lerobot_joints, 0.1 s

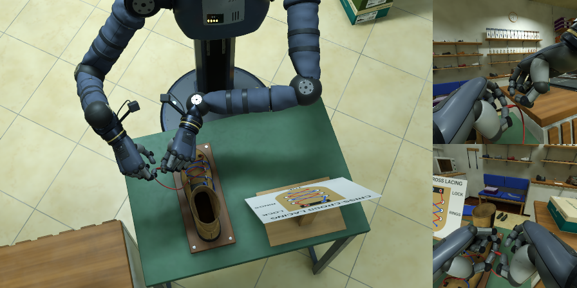R joints 17 39 5 116 64 -76 26, 525 -254 190, 9 56 -83, 99 5 14, 5, tips 18 32 106, 18 62 108, 6 43 74, -10 40 66, -21 39 60. L joints 69 -1 -100 93 -18 -69 128, 531 -238 175, 50 -64 -58, -79 -6 -61, 0, tips 18 -37 106, 20 -54 108, 7 -45 63, -10 -43 56, -22 -42 51. Torso joints 703. Base. Camera 1085 -153 1589, -40 5 -92, 14 99 -1
{"right_j1.pos": 16.6, "right_j2.pos": 38.8, "right_j3.pos": 5.2, "right_j4.pos": 115.9, "right_j5.pos": 64.0, "right_j6.pos": -76.4, "right_j7.pos": 26.2, "right_grip.pos": 6, "right_thumb_x.pos": 17.6, "right_thumb_y.pos": 32.2, "right_thumb_z.pos": 106.1, "right_index_x.pos": 17.8, "right_index_y.pos": 62.1, "right_index_z.pos": 108.0, "right_middle_x.pos": 6.1, "right_middle_y.pos": 43.2, "right_middle_z.pos": 73.6, "right_ring_x.pos": -10.1, "right_ring_y.pos": 40.2, "right_ring_z.pos": 66.0, "right_little_x.pos": -21.3, "right_little_y.pos": 39.4, "right_little_z.pos": 59.6, "left_j1.pos": 69.2, "left_j2.pos": -1.3, "left_j3.pos": -99.6, "left_j4.pos": 93.0, "left_j5.pos": -18.3, "left_j6.pos": -68.8, "left_j7.pos": 128.2, "left_grip.pos": 0, "left_thumb_x.pos": 18.0, "left_thumb_y.pos": -37.3, "left_thumb_z.pos": 105.9, "left_index_x.pos": 19.6, "left_index_y.pos": -53.6, "left_index_z.pos": 107.6, "left_middle_x.pos": 6.5, "left_middle_y.pos": -45.1, "left_middle_z.pos": 62.7, "left_ring_x.pos": -9.9, "left_ring_y.pos": -42.6, "left_ring_z.pos": 55.9, "left_little_x.pos": -22.0, "left_little_y.pos": -41.9, "left_little_z.pos": 51.0, "t1.pos": 703.5, "forward.pos": 0.0, "left.pos": 0.0, "turn_left.pos": 0.0}

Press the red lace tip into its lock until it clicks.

{"right_j1.pos": 15.0, "right_j2.pos": 37.7, "right_j3.pos": 5.2, "right_j4.pos": 117.1, "right_j5.pos": 61.4, "right_j6.pos": -75.3, "right_j7.pos": 28.5, "right_grip.pos": 6, "right_thumb_x.pos": 17.5, "right_thumb_y.pos": 32.1, "right_thumb_z.pos": 106.1, "right_index_x.pos": 18.0, "right_index_y.pos": 60.9, "right_index_z.pos": 107.9, "right_middle_x.pos": 6.0, "right_middle_y.pos": 43.4, "right_middle_z.pos": 73.9, "right_ring_x.pos": -10.1, "right_ring_y.pos": 40.1, "right_ring_z.pos": 65.9, "right_little_x.pos": -20.9, "right_little_y.pos": 39.6, "right_little_z.pos": 59.7, "left_j1.pos": 69.2, "left_j2.pos": -1.3, "left_j3.pos": -99.6, "left_j4.pos": 93.0, "left_j5.pos": -18.3, "left_j6.pos": -68.8, "left_j7.pos": 128.2, "left_grip.pos": 0, "left_thumb_x.pos": 18.9, "left_thumb_y.pos": -42.2, "left_thumb_z.pos": 103.7, "left_index_x.pos": 20.3, "left_index_y.pos": -48.6, "left_index_z.pos": 104.6, "left_middle_x.pos": 6.5, "left_middle_y.pos": -45.3, "left_middle_z.pos": 63.3, "left_ring_x.pos": -9.9, "left_ring_y.pos": -42.8, "left_ring_z.pos": 55.5, "left_little_x.pos": -21.7, "left_little_y.pos": -41.9, "left_little_z.pos": 51.0, "t1.pos": 703.5, "forward.pos": 0.0, "left.pos": 0.0, "turn_left.pos": 0.0}
